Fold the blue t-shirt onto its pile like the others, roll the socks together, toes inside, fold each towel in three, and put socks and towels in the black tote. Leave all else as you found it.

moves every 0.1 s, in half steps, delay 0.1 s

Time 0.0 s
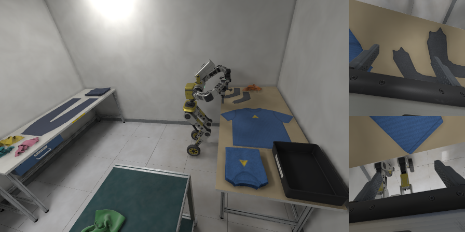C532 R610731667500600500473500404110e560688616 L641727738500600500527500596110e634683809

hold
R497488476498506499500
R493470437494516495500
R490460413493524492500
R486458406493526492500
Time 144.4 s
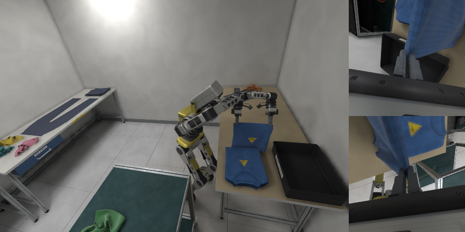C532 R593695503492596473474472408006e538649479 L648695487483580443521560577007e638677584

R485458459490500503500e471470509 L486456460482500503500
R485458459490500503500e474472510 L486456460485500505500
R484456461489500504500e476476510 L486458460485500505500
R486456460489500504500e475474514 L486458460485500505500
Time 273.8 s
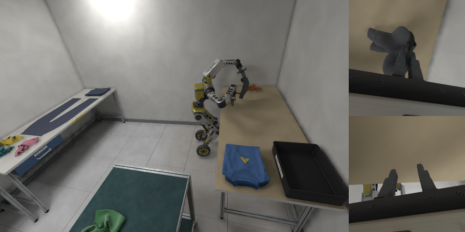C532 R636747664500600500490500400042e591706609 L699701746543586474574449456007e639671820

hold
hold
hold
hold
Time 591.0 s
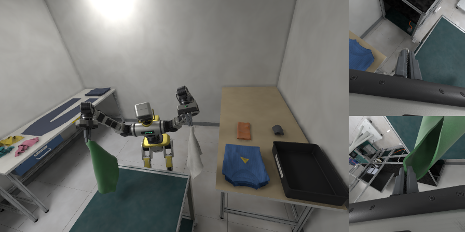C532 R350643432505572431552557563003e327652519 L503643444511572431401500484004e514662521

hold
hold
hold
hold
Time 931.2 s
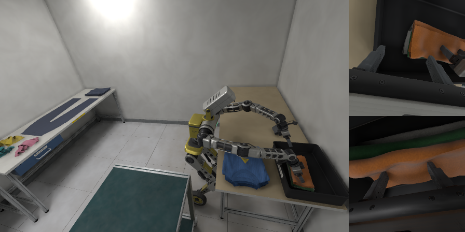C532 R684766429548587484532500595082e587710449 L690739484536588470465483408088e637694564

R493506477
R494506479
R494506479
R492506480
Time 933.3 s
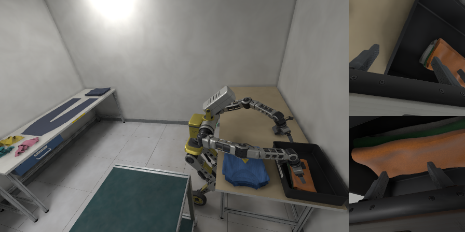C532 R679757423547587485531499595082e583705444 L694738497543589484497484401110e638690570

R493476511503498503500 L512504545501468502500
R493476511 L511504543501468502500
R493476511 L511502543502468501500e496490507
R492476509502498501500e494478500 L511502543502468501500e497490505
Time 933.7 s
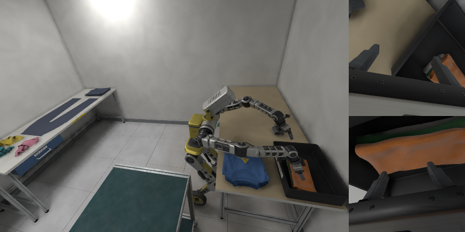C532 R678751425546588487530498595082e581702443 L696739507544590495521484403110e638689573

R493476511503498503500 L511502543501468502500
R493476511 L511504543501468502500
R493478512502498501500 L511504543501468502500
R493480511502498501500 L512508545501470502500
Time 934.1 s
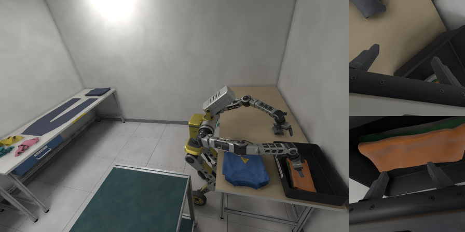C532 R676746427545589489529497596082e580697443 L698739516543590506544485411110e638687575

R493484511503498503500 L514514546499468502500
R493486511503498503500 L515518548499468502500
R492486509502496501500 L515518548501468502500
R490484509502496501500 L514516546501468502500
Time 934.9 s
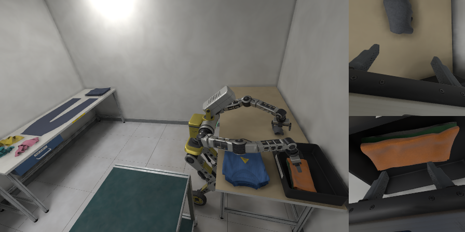C532 R673739431542590494526495596082e578693442 L704745536533591524580487442110e641691578

R493486511 L513516544498470501500
R494490508502498501500 L513520536498478501500
R495494506 L513524523500486500500
R497496503502500501500 L514524519502490499500
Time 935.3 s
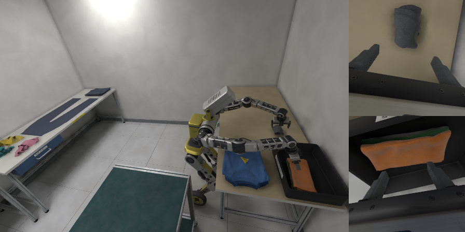C532 R671736434541591496524493597082e577692442 L707749545526592529590487460110e642694580

R497496505 L514522517500492500500
R497496505501500502500 L512524519500492500500
R497496505501500502500 L512522517500492500500
L507514510500494500500
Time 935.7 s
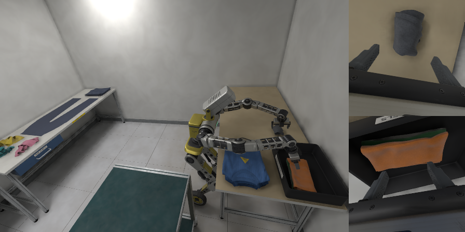C532 R671735435540592497524493597082e577691442 L710754549524592531593487466110e643698579

R499498502
hold
hold
hold
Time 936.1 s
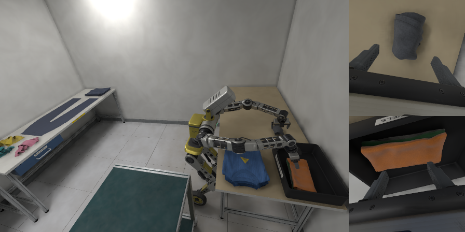C532 R670735435540592497524492597082e577691442 L711756550523592532594487468110e643699579

hold
L504510507500500500494
L506522513
L507528517
L507526515
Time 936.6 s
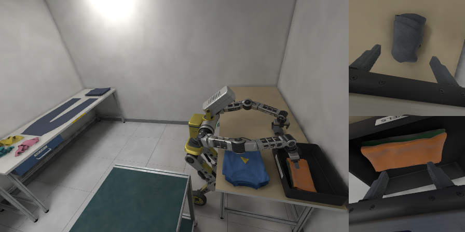C532 R670735435540592497524492597082e577691442 L712759552523592532594487468104e643700580

L507526515
L507526515
L509526514
L507526515
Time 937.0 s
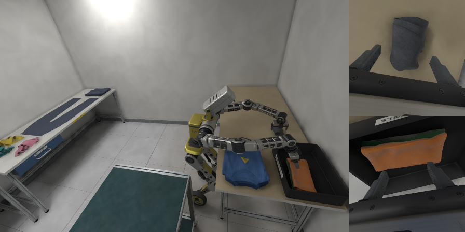C532 R670735435540592497524492597082e577691442 L713764555523592532594487468104e644703582

L505520511
L504516507
L503514503
L503514503
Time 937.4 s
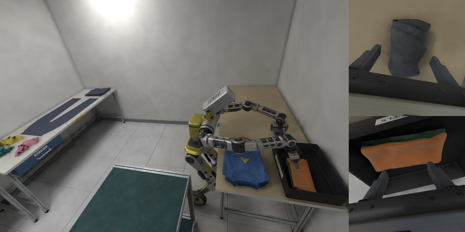C532 R670735435540592497524492597082e577691442 L714769557523592532594487468104e645705582

L504512505
L504512505
L504512505
L503512503
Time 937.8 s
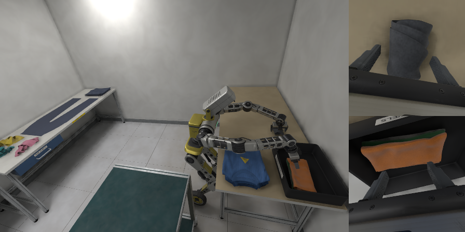C532 R670735435540592497524492597082e577691442 L715771558523592532594487468104e645707582

L502508501
hold
hold
hold
L500500500500500500493
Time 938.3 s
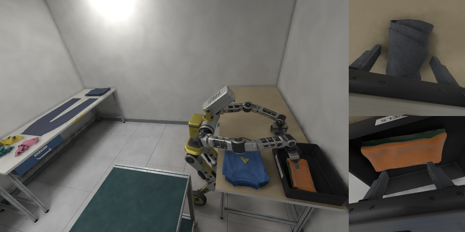C532 R670735435540592497524492597082e577691442 L715773559523592532594487468104e645708582

L500502500
L500502500501500502493
L500502500
L498502501501500502493
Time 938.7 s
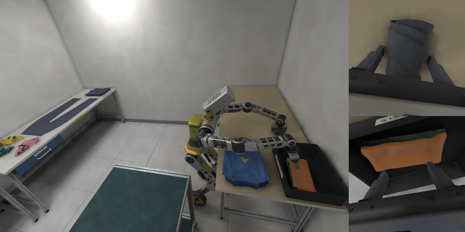C532 R670735435540592497524492597082e577691442 L715773558523592532594488468090e645709582

hold
L500504500500498500493
hold
L500502500501500502493
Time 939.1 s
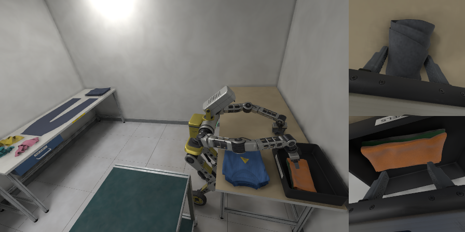C532 R670735435540592497524492597082e577691442 L715774559522592532594488469076e645709581

hold
L500500500500500500493
hold
L500500500500500500493
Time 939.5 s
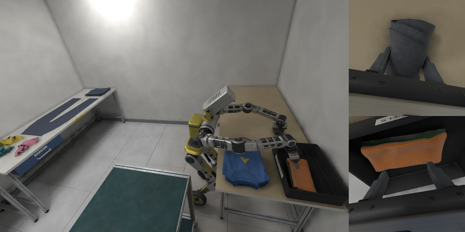C532 R670735435540592497524492597082e577691442 L715774559522592533594489469062e645710580

hold
L500500500500500500493
L500500500
L500500500500500500493
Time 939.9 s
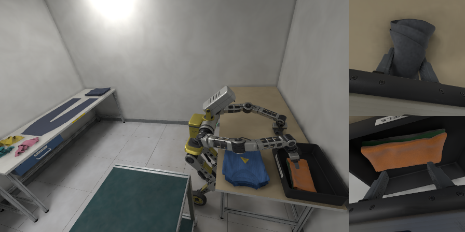C532 R670735435540592497524492597082e577691442 L715774559522592533594489469048e645710580

hold
L500500500500500500493
hold
hold
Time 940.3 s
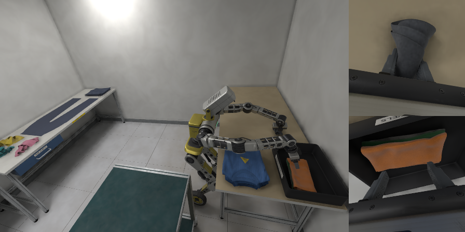C532 R670735435540592497524492597082e577691442 L715774559522592533594489469035e645710580

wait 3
L500494500
L500486500
L499482498
L498482499
L498482499
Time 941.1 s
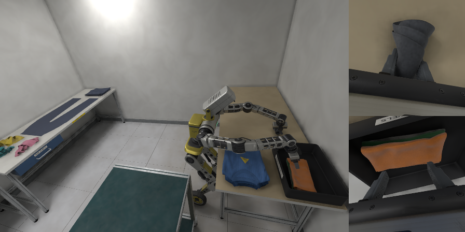C532 R670735435540592497524492597082e577691442 L715771559522592533594489469035e645708581

L500480500
L497474497500502500500
L493466492500504500500
L493462492500506500500
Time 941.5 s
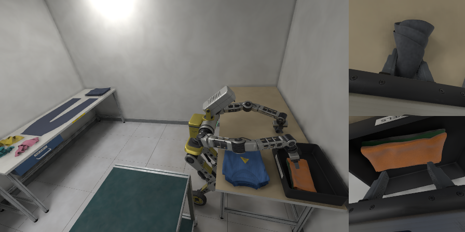C532 R670735435540592497524492597082e577691442 L715767558522592533594489468035e645706582

L493464490500506500500
L493462490500506500500
L493462490500506500500
L493462492500506500500
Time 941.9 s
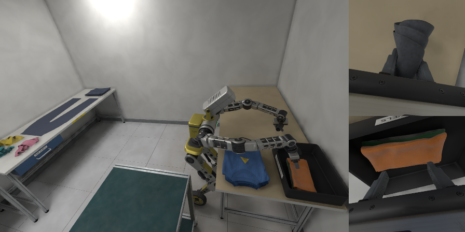C532 R670735435540592497524492597082e577691442 L713759556523592532593489464035e644700583

L493464490500506500500
L490464482500512500500
L487464472500520500500
L484464469502522499500e491470499
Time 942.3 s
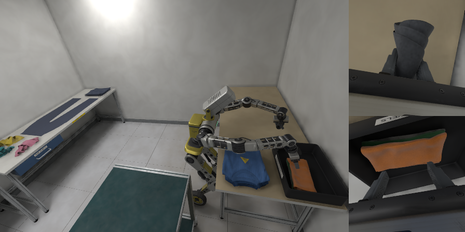C532 R670735435540592497524492597082e577691442 L711751553525592530590489458035e643696584

L484466469502522499500
L484466467502522499500
R500500500 L486466467500522500500
L486464467500522500500
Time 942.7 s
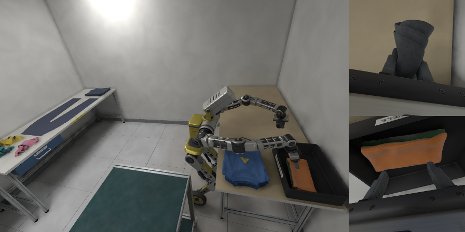C532 R670735435540592497524492597082e577691442 L708743546531592526582489444035e641690584

L485468471502520499500
L490480482502512499500
L496494495500504500500
hold
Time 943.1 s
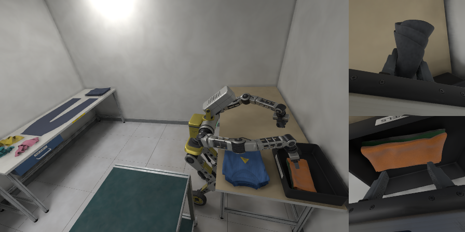C532 R670735435540592497524492597082e577691442 L705737541534591523574489433035e640687583

hold
hold
hold
L502500501
hold
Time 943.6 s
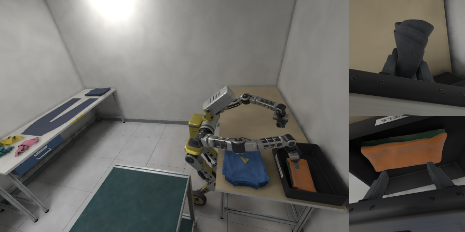C532 R670735435540592497524492597082e577691442 L705737541534591522574489433035e640687583

hold
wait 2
L494494481500510500500
L489490464500520500500
L484486455500522500500
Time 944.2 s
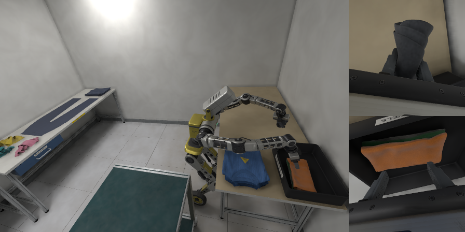C532 R670735435540592497524492597082e577691442 L705737539535591521572489431035e640686583

L485486457502522499500
L487486456501522498500
L487486456499522498500
L484486455500522500500
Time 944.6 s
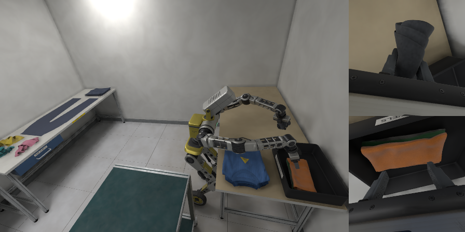C532 R670735435540592497524492597082e577691442 L702734530538591516559489420035e639685579

L485486457500524500500
L485488457500524500500
L487490456499522498500
L487494452501522498500
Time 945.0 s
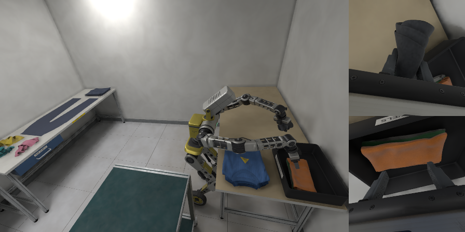C532 R670735435540592497524492597082e577691442 L699731520541591509545489411035e637684576

L487498452502524499500
L487502452502526499500
L489502451499526498500
L489502449499526498500
